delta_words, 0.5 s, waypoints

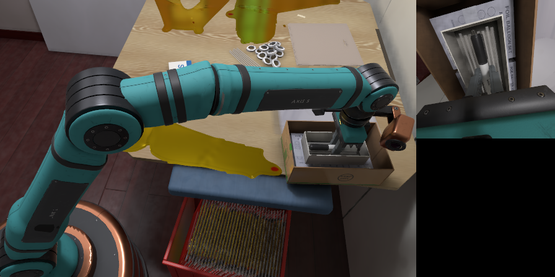R 347 689 478, 0 100 0, 3 0 100, 16. Camera 1508, -1 81 59, 100 1 0

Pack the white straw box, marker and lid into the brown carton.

R down 8 tipaway 0 open 17
